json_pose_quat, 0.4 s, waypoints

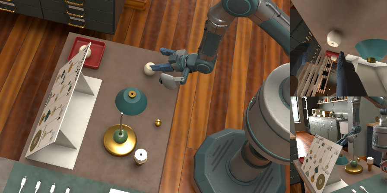R 581 151 857, 74 20 -65, -27 96 -1, 76. Base. Camera 187 976 2241, 22 -43 -88, -81 -58 8
{"arm": {"position": [0.581, 0.151, 0.857], "rotation": [0.418, -0.128, 0.898, 0.054], "gripper": 0.076}, "base": [0.000, 0.000, 0.000]}

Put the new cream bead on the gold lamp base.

{"arm": {"position": [0.615, 0.161, 0.786], "rotation": [0.417, -0.128, 0.898, 0.054]}}
